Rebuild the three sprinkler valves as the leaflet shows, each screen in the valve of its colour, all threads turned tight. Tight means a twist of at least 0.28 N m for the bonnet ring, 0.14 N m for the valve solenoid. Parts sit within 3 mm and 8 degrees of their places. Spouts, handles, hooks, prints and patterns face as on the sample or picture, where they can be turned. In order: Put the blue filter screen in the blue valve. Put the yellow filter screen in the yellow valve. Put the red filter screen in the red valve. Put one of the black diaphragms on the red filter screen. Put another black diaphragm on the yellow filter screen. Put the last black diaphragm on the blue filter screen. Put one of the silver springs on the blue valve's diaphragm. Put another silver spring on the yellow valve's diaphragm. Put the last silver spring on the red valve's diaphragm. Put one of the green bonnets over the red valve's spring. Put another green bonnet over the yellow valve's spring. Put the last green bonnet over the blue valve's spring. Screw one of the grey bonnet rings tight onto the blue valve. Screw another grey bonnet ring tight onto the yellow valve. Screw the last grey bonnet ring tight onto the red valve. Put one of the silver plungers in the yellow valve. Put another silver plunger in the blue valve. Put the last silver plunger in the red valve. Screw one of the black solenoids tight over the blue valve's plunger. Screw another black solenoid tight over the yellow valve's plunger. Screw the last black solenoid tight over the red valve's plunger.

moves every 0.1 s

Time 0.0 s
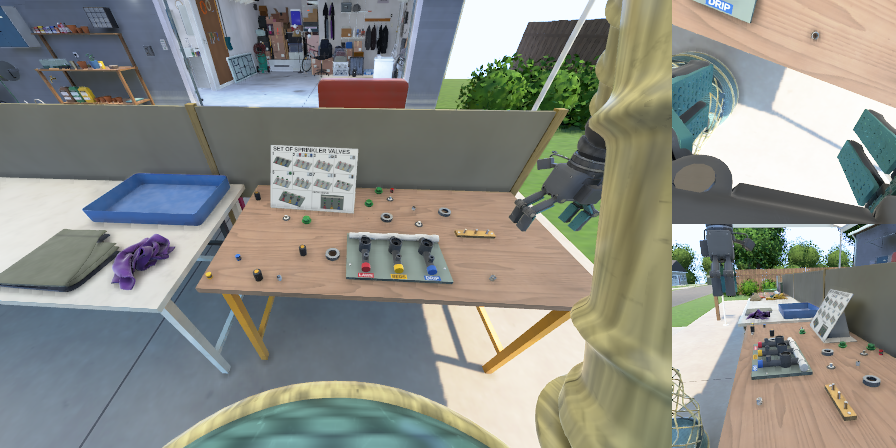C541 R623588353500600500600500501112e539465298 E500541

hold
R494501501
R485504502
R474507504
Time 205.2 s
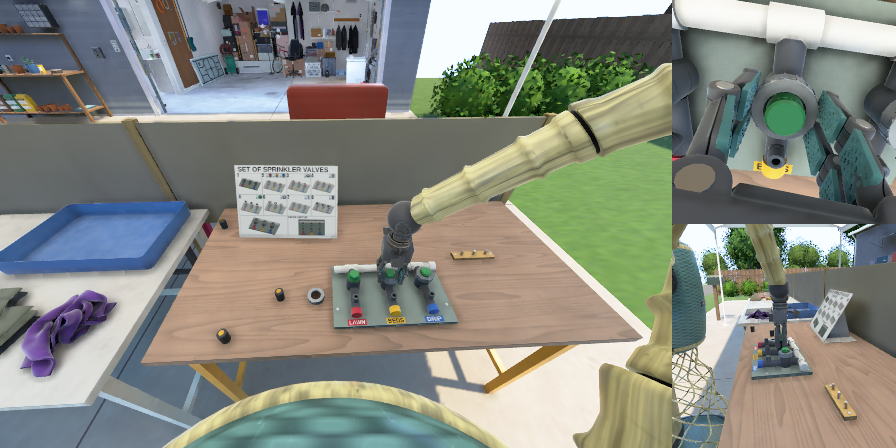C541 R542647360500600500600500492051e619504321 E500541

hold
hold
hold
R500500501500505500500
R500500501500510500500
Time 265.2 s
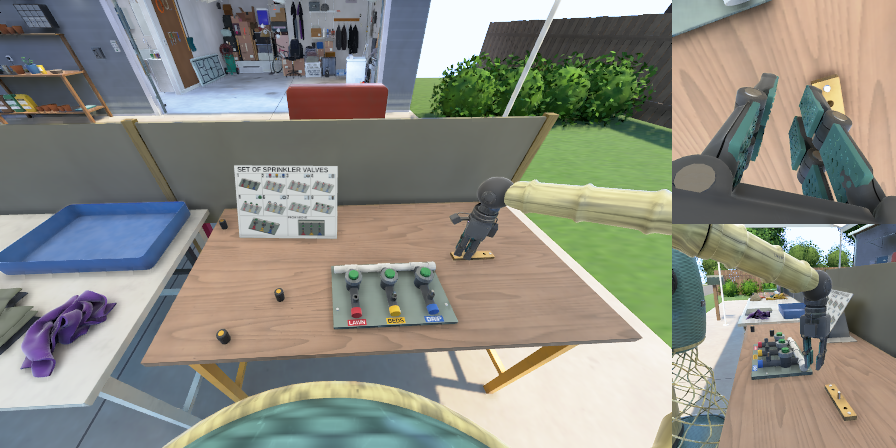C541 R609642382500600499552501586023e671547285 E500541

R537510531
R534511530
R527512524e496505511
R520512517e497507510
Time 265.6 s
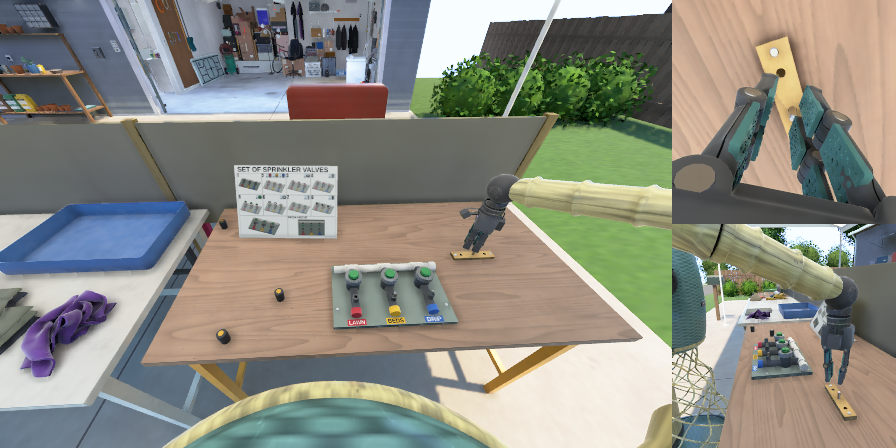C541 R625648395500600499552501586023e669548290 E500541

R512509510
R505506505
hold
R500501500
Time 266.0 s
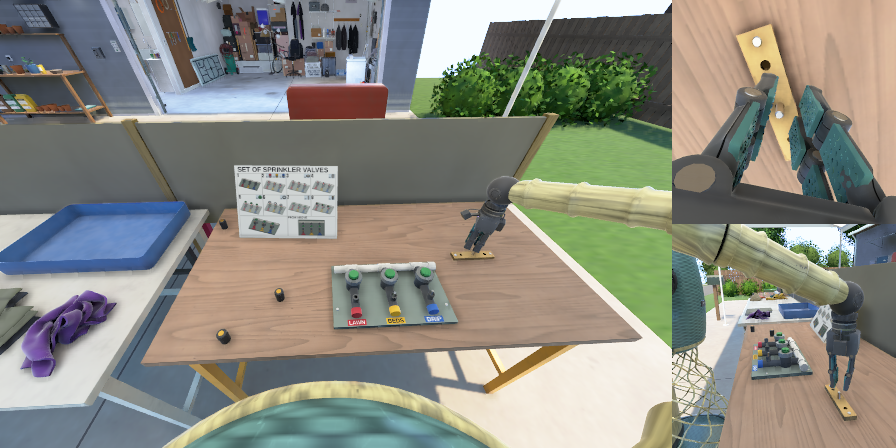C541 R627650397500600500552500586023e669550292 E500541

hold
hold
R500504500
R500508500
R500511499
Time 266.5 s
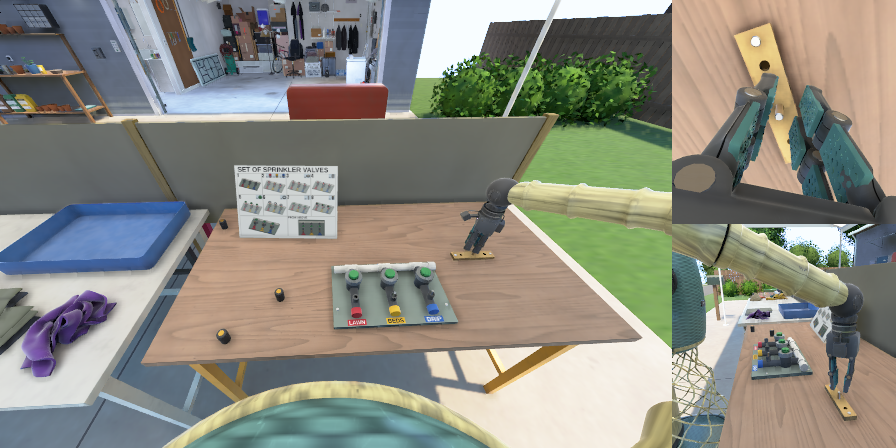C541 R628651397500600500552500586023e669550293 E500541

R500511499
R500509500
R500505500
R499502500
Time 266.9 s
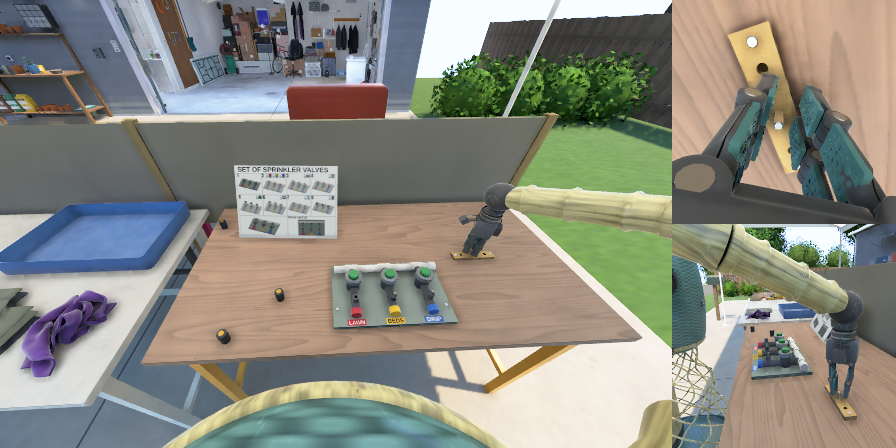C541 R628656397500600500552500586023e668551293 E500541

hold
hold
hold
R500500500499500500484
hold
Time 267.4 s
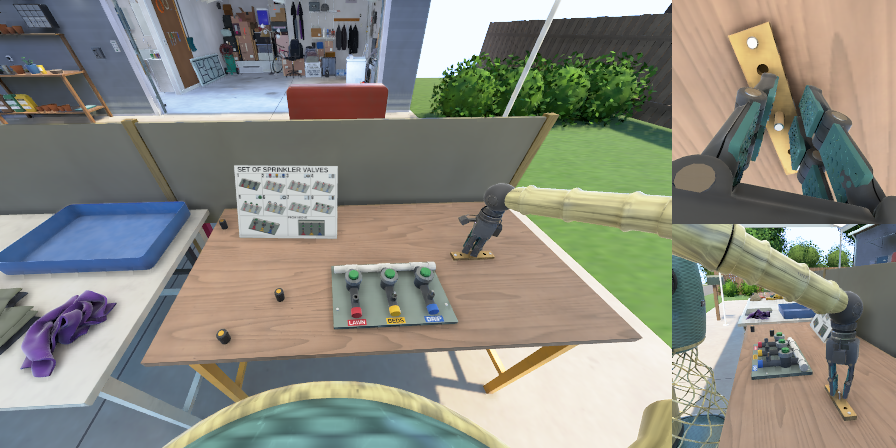C541 R628656397500600500552500586018e668551294 E500541

hold
hold
R500494500
R499486500
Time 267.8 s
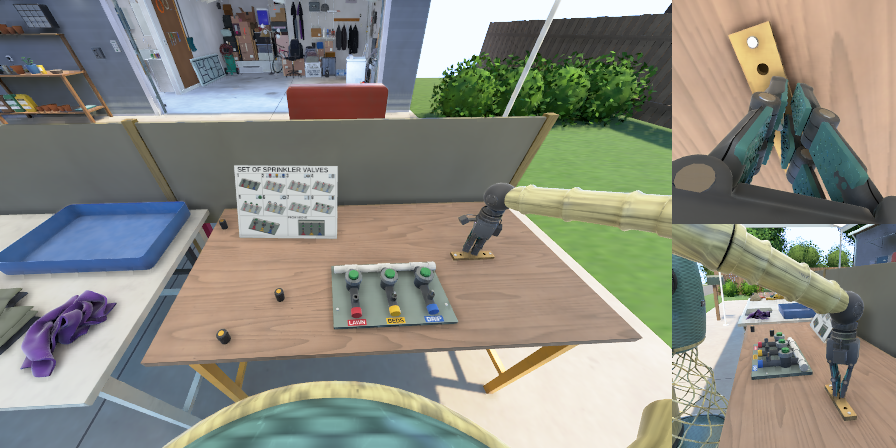C541 R628655397500600499552501586007e668550294 E500541

R494478497
R484474493e502494493
R473476489e501493494
R461482484e498491499
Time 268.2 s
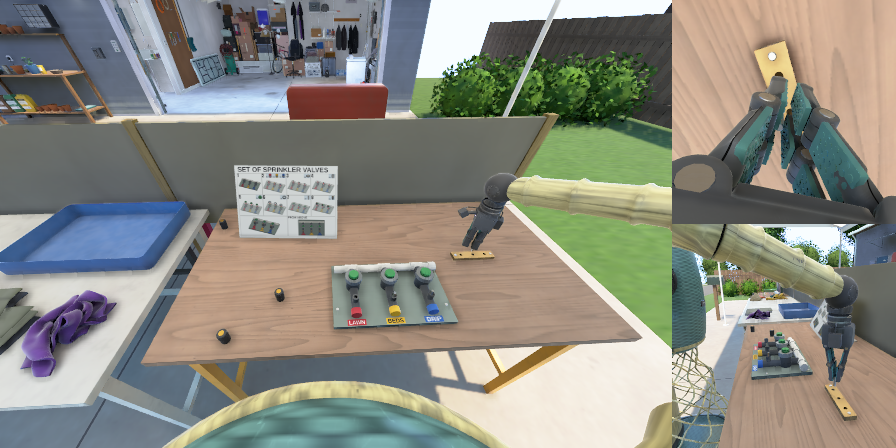C541 R623646395500600500552500586007e668547291 E500541

R454486480e497490501
R452488479e495489504
R452490479e493489507
R451490480e491489510
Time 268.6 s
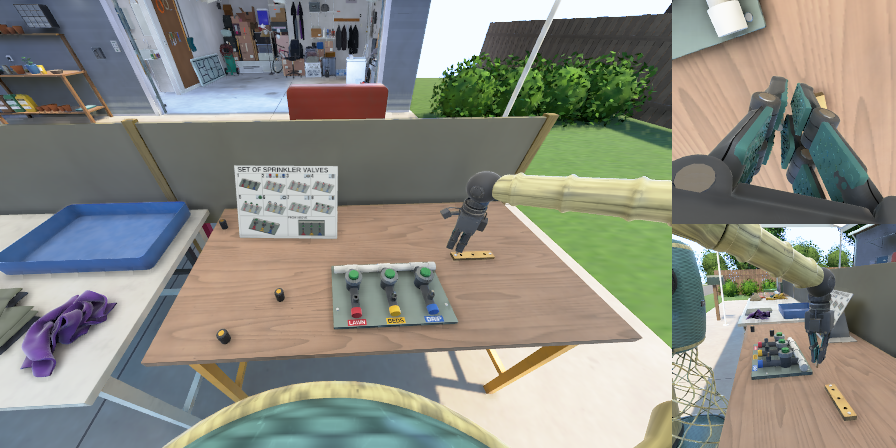C541 R601640385501600500552500586007e666543293 E500541

R452491480
R452490479
R452490479e487486514
R451490480e485486516
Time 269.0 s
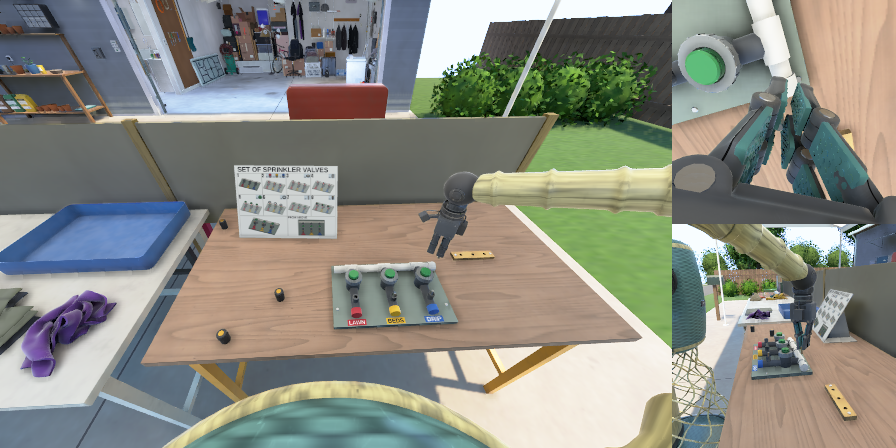C541 R580636376501600500552500586007e661536298 E500541

R452491480e482484518
R452490480e481483518
R452489480e479483519
R452490479e476483521
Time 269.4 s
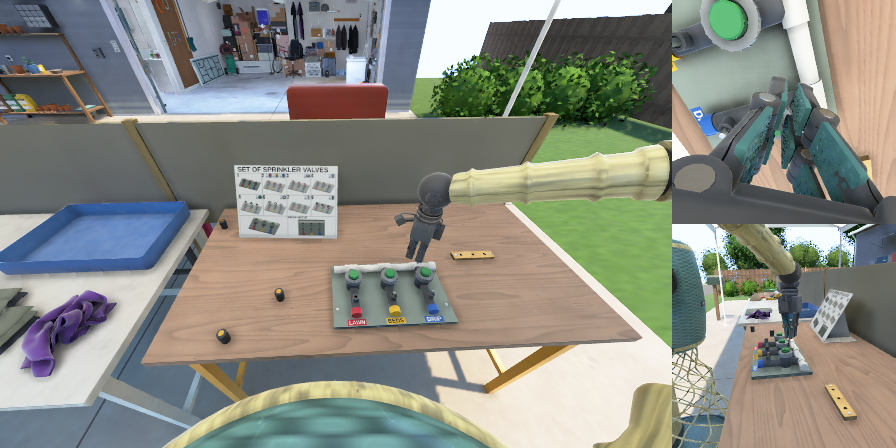C541 R559631367501600500552500586007e652529306 E500541

R451490479e473482522
R451490480e471482522
R452490480e469482522
R452490480e467482522
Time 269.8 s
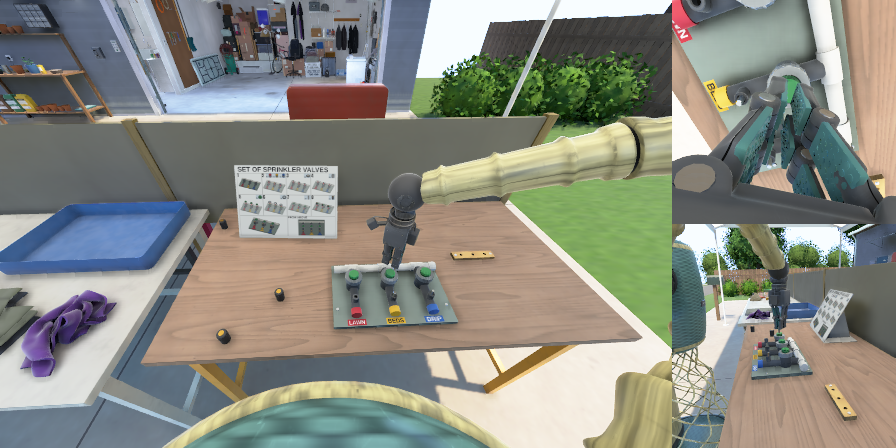C541 R538627358501600500552500586007e639520316 E500541

R452493480e464484523
R451498480e461486524
R455508481e459491526
R461520484e461499528
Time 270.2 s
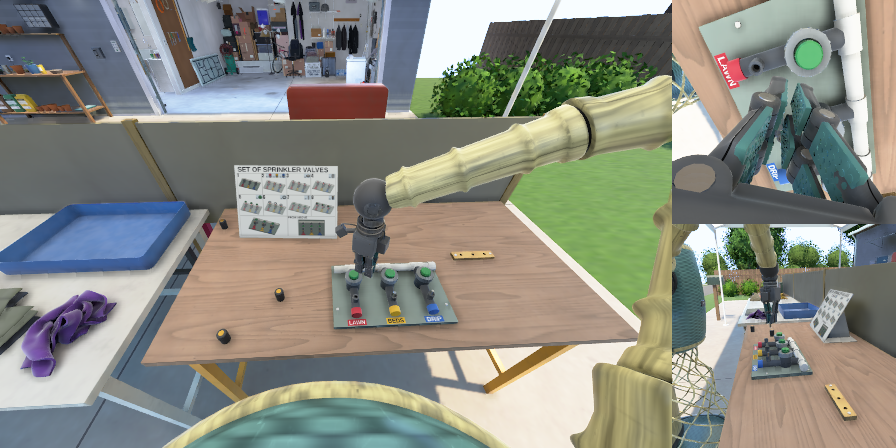C541 R518627349501600500552500586007e622514327 E500541

R472528489e469507525
R485529494e480512519
R494524498
R498515500
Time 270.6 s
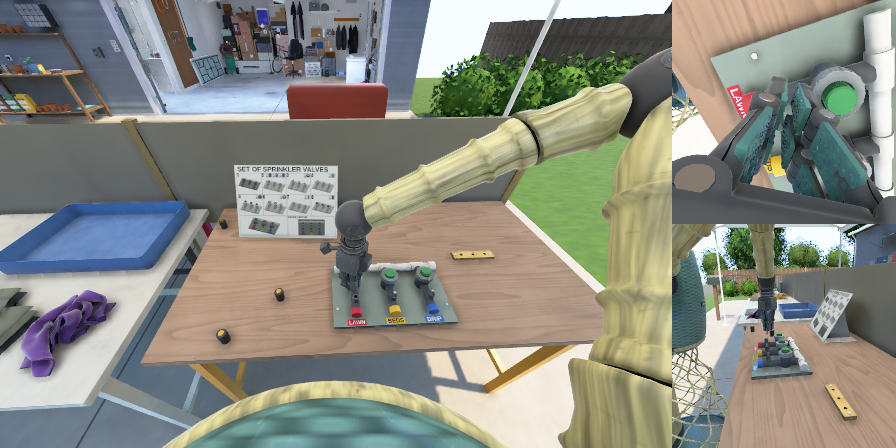C541 R510638346501600499552500586007e611517335 E500541

R500507500
R500502500
hold
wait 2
R501500499
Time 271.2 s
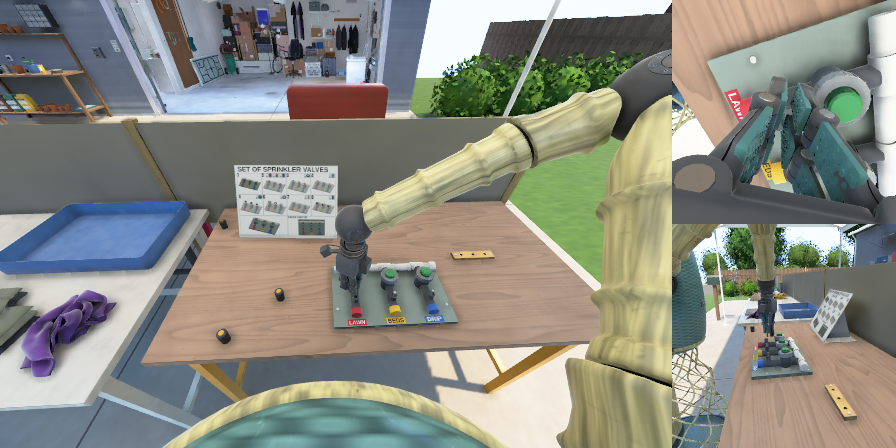C541 R510640346500600499552500586007e611518336 E500541

R502501498
R503503497
R503503497
R502503497
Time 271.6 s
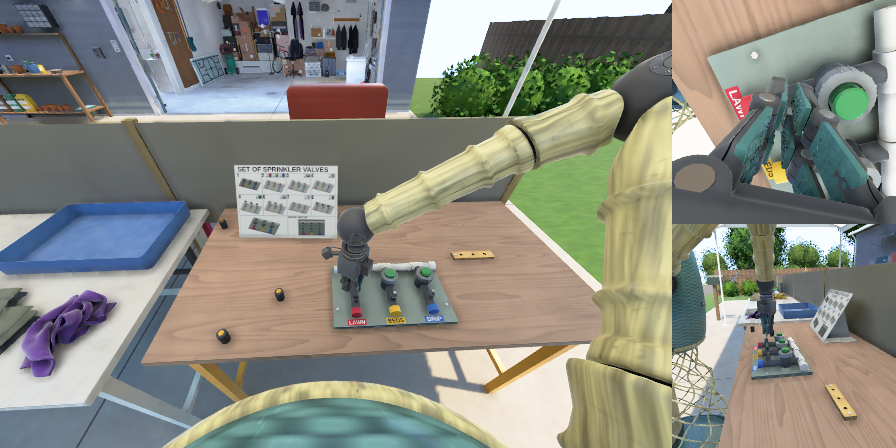C541 R511641345500600499552500586007e611518336 E500541

R501504498
R500505500
R500505500
R500505500
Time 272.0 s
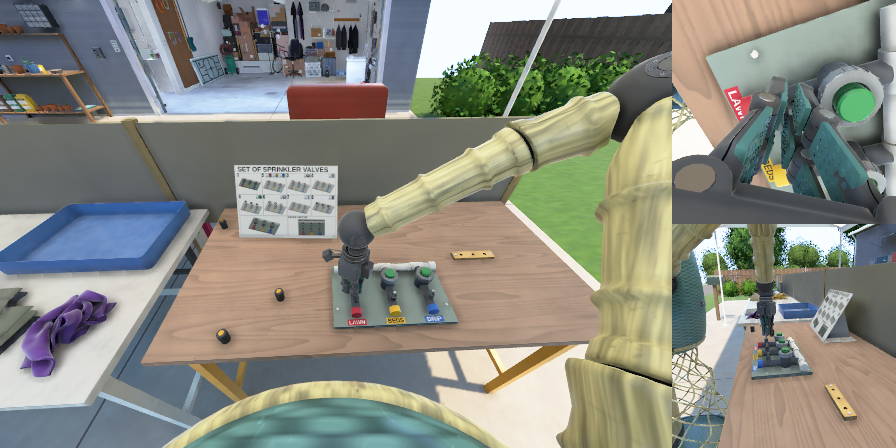C541 R511643344500600499552500586007e611519337 E500541

R500505500
R500505500e501505503
R500505500
R500504500
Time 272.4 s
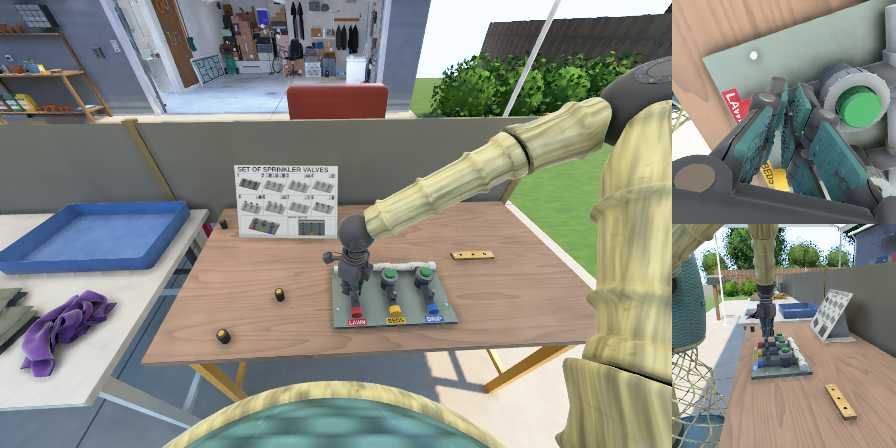C541 R511645344500600499552500586007e611521338 E500541

R500502500501500500500
hold
hold
R500501500500500500511
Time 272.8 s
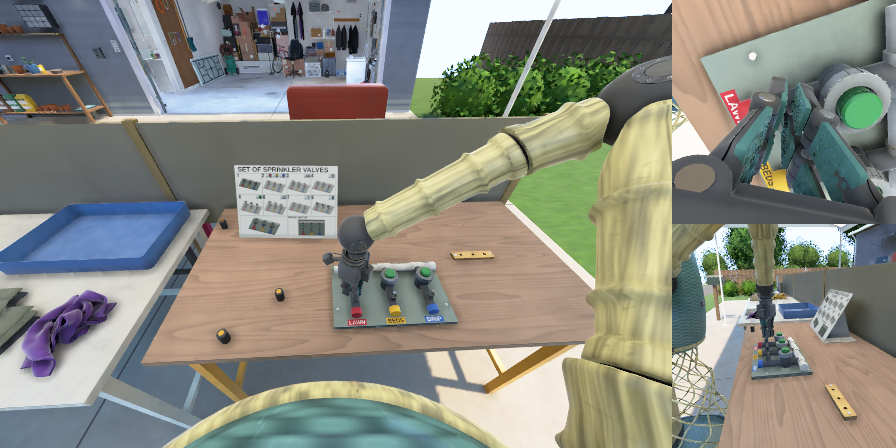C541 R511646344500600500552500586007e610521338 E500541

hold
hold
hold
R500498500
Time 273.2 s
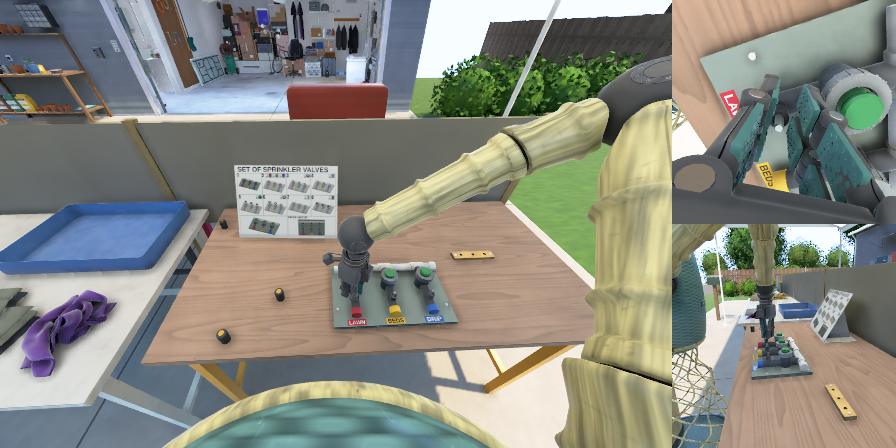C541 R511646344500600500552500586019e610521338 E500541

R500490500
R497483500500497500533
R486483501500485500500e495496501
R472487503500471500500e483502510
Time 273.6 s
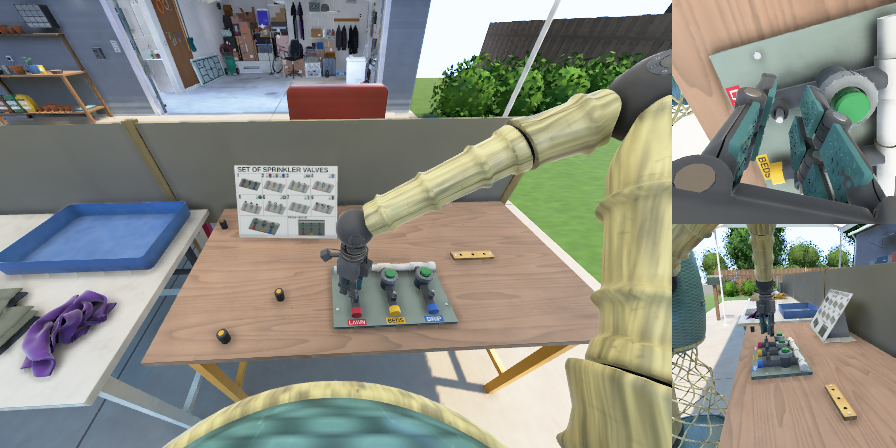C541 R510641344500600500548500588023e610518337 E500541

R459494505499465500500e468506519
R451501505499464500500e458510524
R449505506500464500500e455513525
R449507505500464500500e455515523
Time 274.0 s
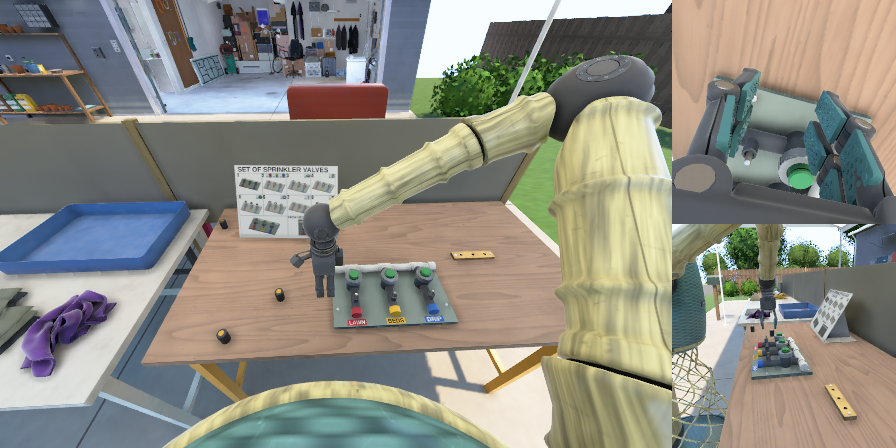C541 R489640347501600500490501600052e593522346 E500541

R449507505500464501500e456518521
R449507505500464501500e456517518
R452508506501464501500e459519516
R454509505501464501500e462521514
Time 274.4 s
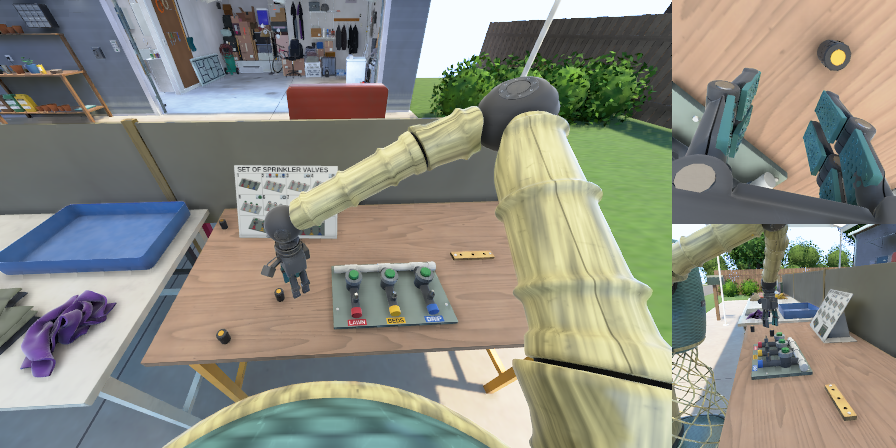C541 R467643349501600500440501580052e573530355 E500541

R463510504500465501500e469520511
R473510503500467501500e479519509
R484509502500479501500
R493507501
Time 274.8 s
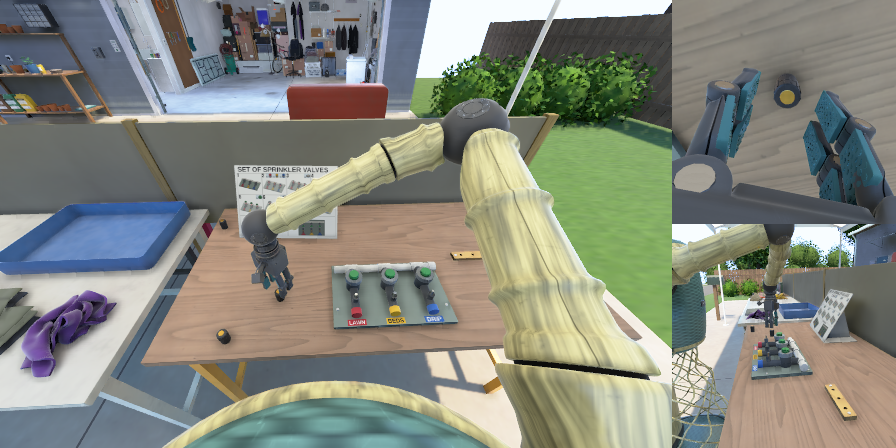C541 R454647350501600499411501546052e563538359 E500541

hold
hold
hold
hold
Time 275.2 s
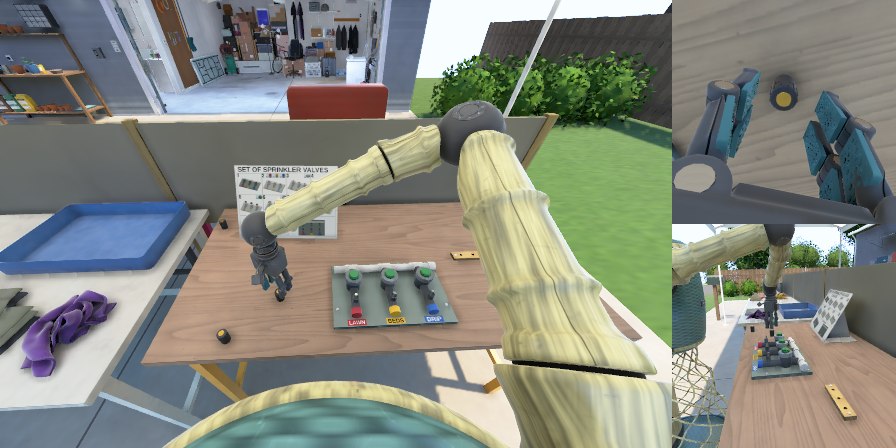C541 R454648350500600500411500545052e562538359 E500541

R500506500501500500500
R500511500
R500514500
R500514500500500500487
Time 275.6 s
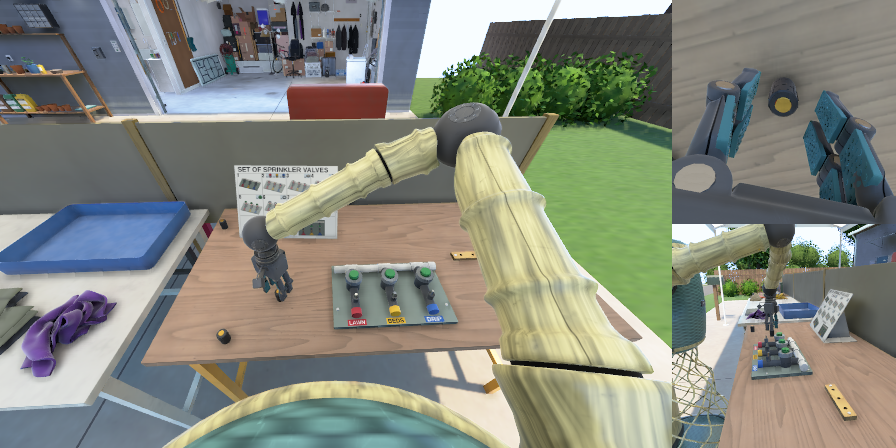C541 R454651350500600500411500545052e561539359 E500541

R500511500
R500507500e500507502
hold
R500501500
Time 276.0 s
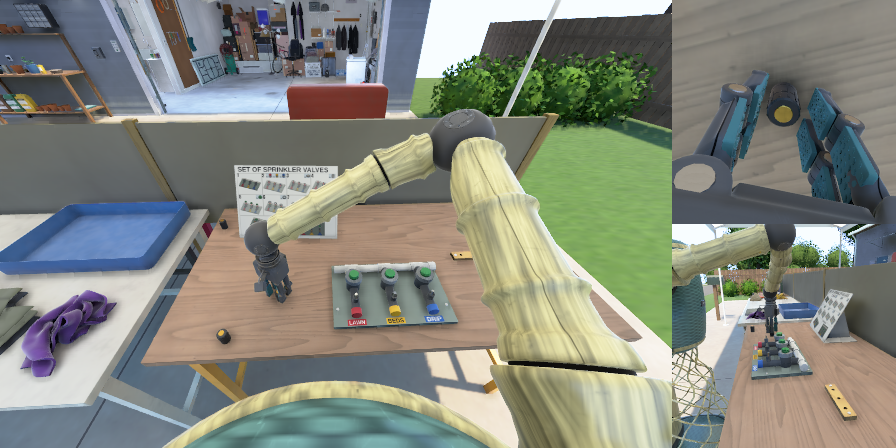C541 R454655350500600500411500545039e560542360 E500541

hold
hold
R500500500500500500481
hold
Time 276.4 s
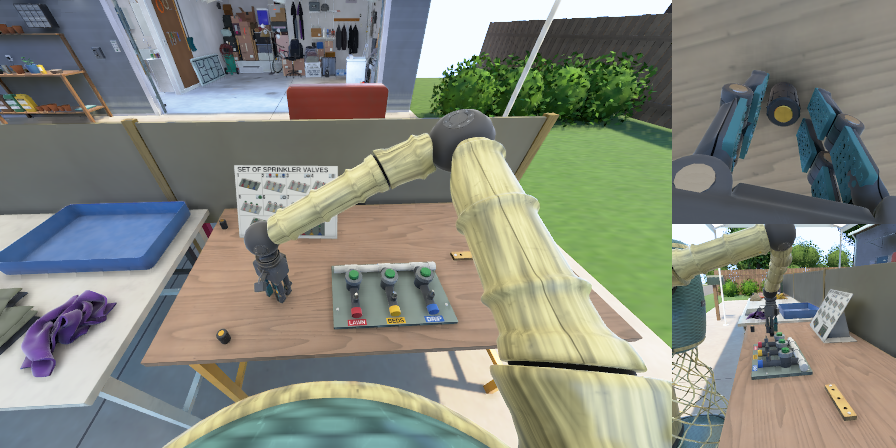C541 R454655350500600500411500545038e560542360 E500541

hold
hold
hold
R500500500500500500494
R500495500500497500500
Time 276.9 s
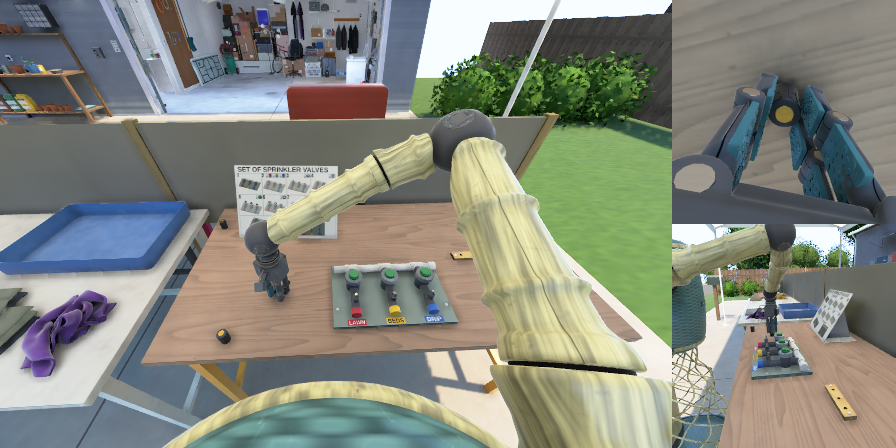C541 R454655350500600500411500545024e560542360 E500541

R500486500500492500500
R503475499500489500500e510488496
R508467499500488500500e517485494
R518464499500488500500e528483492
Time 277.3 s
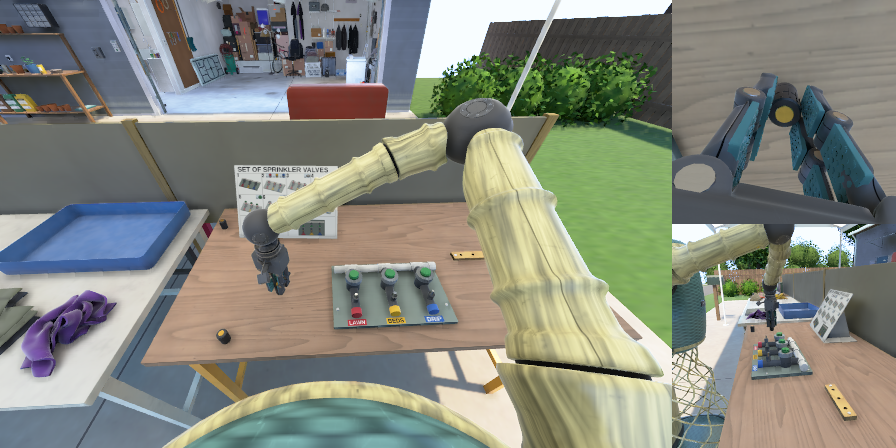C541 R456643350500600501404500529024e565537358 E500541

R531466497500488500500e538482489
R541473497500488500500e546487488
R548484496499488499500e551493487
R551493496499488499500e552497486
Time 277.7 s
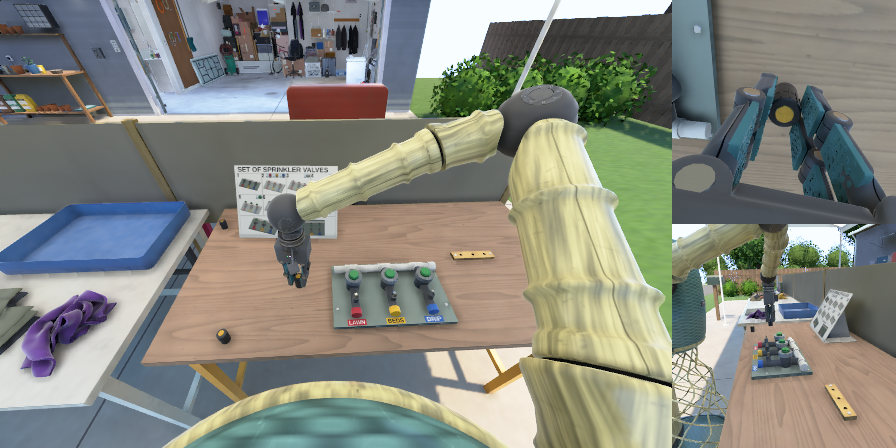C541 R475633348500600501401500511024e584531353 E500541

R552497496500488499500e553500484
R552498496500488499500e553502482
R552499496499488500500e553505479
R552499496499488500500e553505476
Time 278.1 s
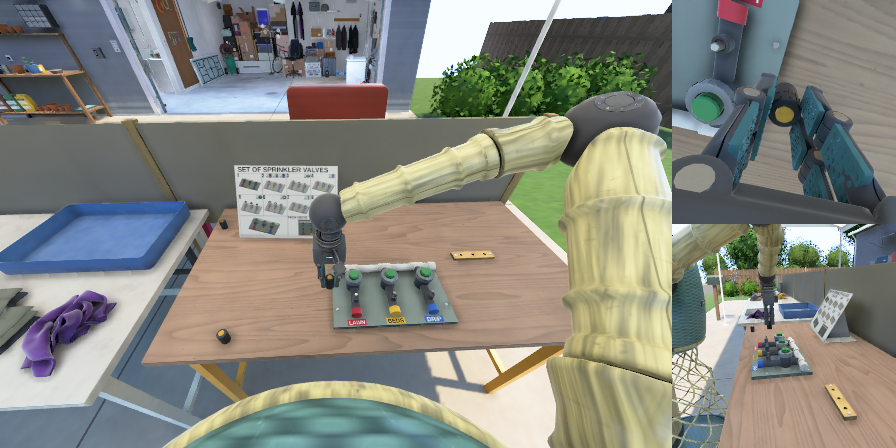C541 R498633347499600500400499493024e608532345 E500541

R553499496500488499500e552505473
R553499496500488499500e551508470
R552499496500488499500e551509467
R552499496500488499500e550510464
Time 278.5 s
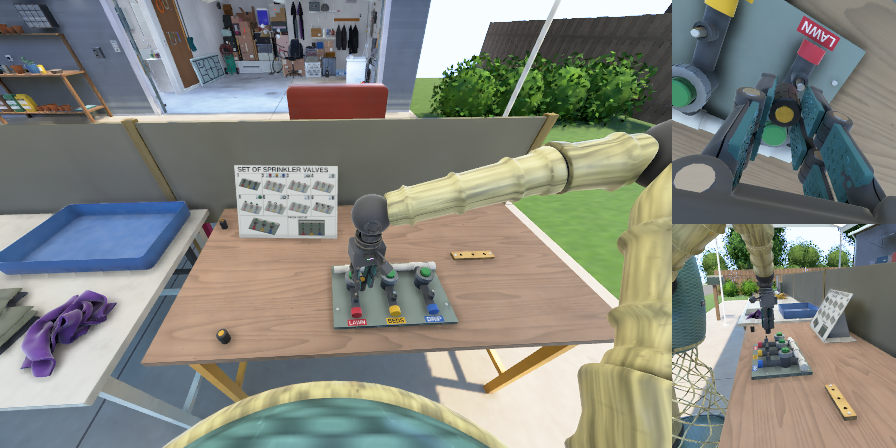C541 R521632345499600501403500474024e632536331 E500541

R552499496500488499500e549511461
R552499497500488499500e547513458
R552499497500488499500e546515455
R552499496500488499500e544517452
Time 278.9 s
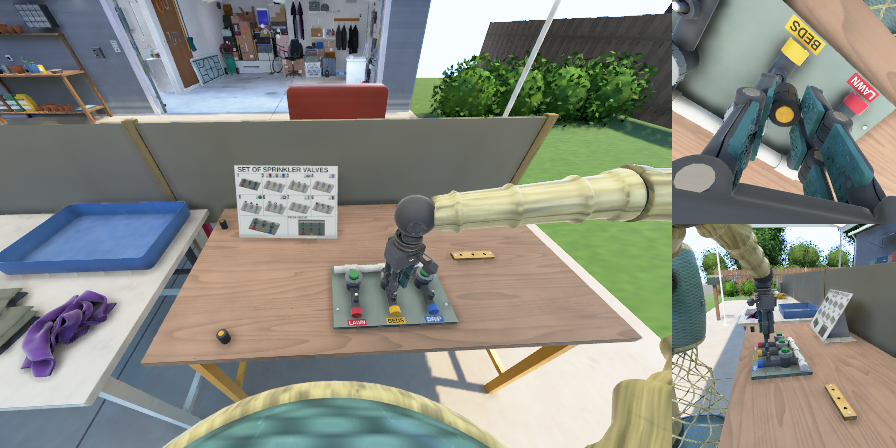C541 R541632344499600501409500459024e653542313 E500541

R552499496500488499500e540518450
R551499497500488499500e536521450
R549501497500488499500e533523450
R543503497500488499500
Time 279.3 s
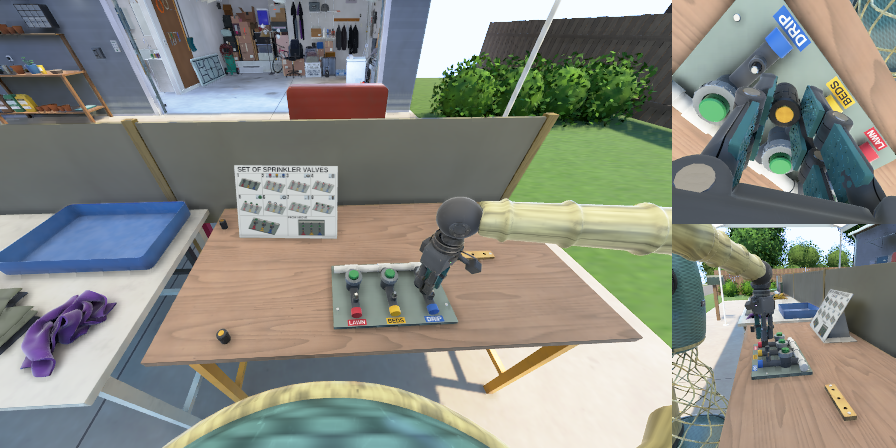C541 R565632342499600501419500441024e670551290 E500541

R534505498500488499500
R523505500500491499500
R512505500
R505504500500499499500
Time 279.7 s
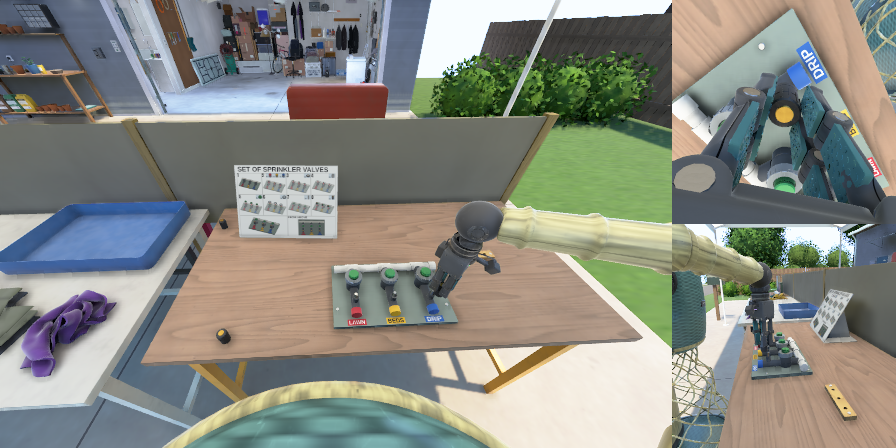C541 R574634341500600501426500433024e676557279 E500541

hold
hold
hold
R499501501
R498501503499500500500
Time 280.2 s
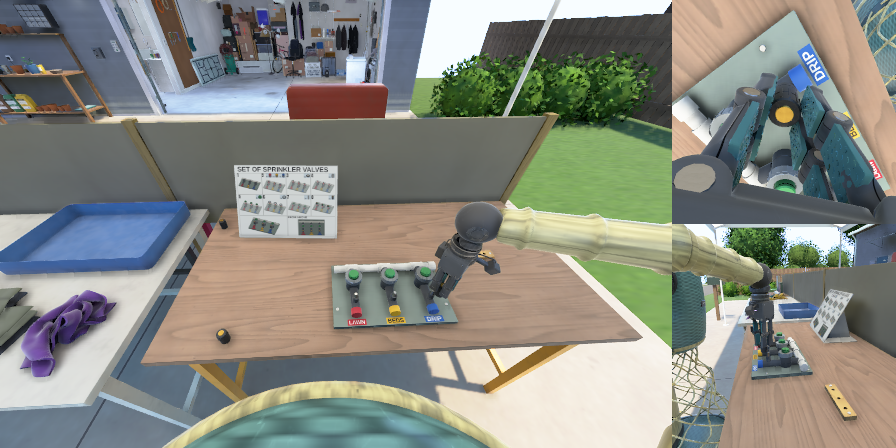C541 R574634342500600501426501433024e676557279 E500541

R497501505
R497501505
R497502504
R497501504
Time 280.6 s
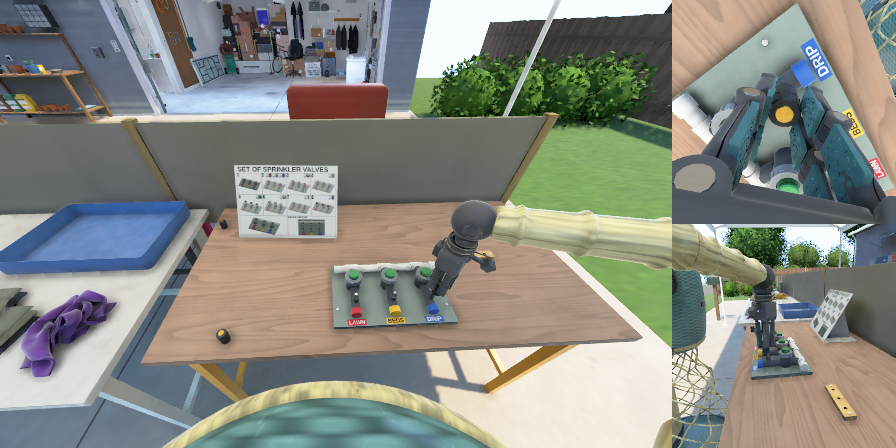C541 R574635343500600500426500433024e674556282 E500541

R496501504
R497502503
R498504502
R499505501
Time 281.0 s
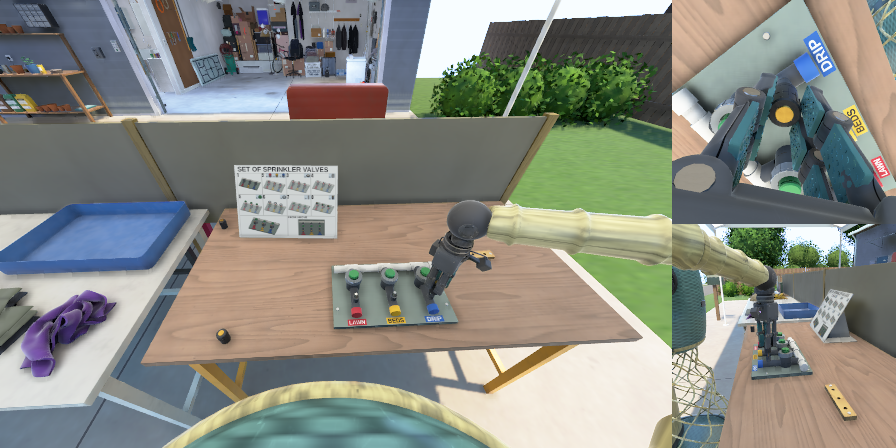C541 R572636345500600500426500433024e673555284 E500541

R500505500
R500505500
R500505500
R500505500
